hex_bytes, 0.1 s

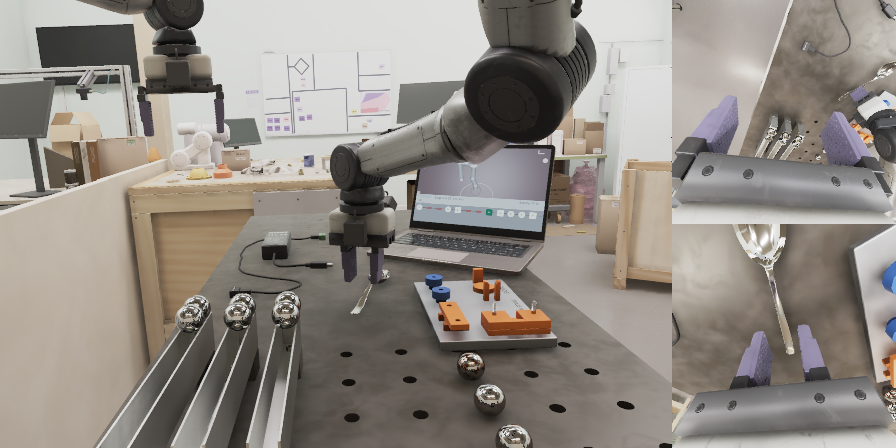R 34 262 798, 0 100 0, 94 0 -33, 32. L -233 20 808, 0 100 0, 97 0 24, 94. Base. Camera 1262, -1 22 98, 100 4 0

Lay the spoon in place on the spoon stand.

81F807871800800800B0F800800800800800800000800800800
